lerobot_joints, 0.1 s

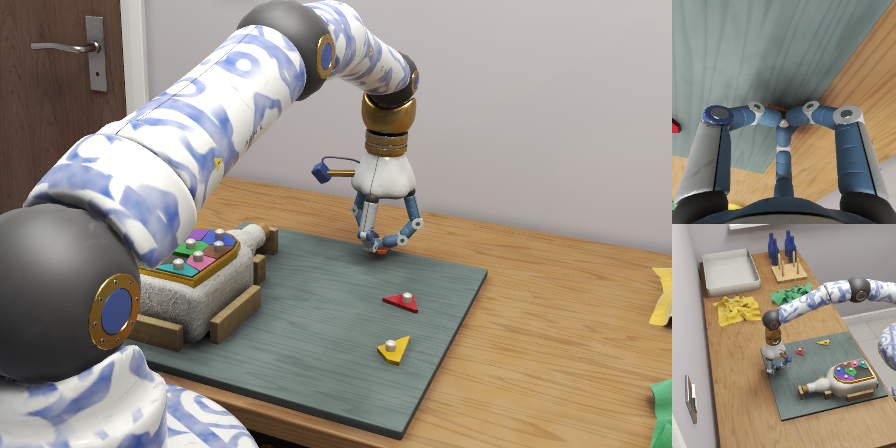R joints -22 64 -1 45 2 69 1, 658 240 27, 2 2 -100, 94 33 3, 7, tips 0 -12 131, 10 5 132, -10 6 131. Torso joints 477. Base. Camera -115 -420 456, 67 65 -36, 71 -70 5
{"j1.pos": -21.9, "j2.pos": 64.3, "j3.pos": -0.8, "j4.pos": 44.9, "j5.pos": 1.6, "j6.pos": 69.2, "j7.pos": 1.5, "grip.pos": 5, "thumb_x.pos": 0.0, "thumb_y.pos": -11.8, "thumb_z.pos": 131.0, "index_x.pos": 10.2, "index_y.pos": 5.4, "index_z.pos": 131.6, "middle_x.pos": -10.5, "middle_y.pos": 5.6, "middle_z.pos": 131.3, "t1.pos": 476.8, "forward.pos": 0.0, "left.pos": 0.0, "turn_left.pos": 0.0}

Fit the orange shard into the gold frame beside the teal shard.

{"j1.pos": -23.0, "j2.pos": 56.7, "j3.pos": -0.6, "j4.pos": 55.5, "j5.pos": 1.4, "j6.pos": 66.1, "j7.pos": 1.5, "grip.pos": 0, "thumb_x.pos": 0.0, "thumb_y.pos": -7.7, "thumb_z.pos": 128.4, "index_x.pos": 2.4, "index_y.pos": 1.7, "index_z.pos": 125.9, "middle_x.pos": -2.8, "middle_y.pos": 2.0, "middle_z.pos": 125.6, "t1.pos": 476.9, "forward.pos": 0.1, "left.pos": -0.1, "turn_left.pos": 0.0}
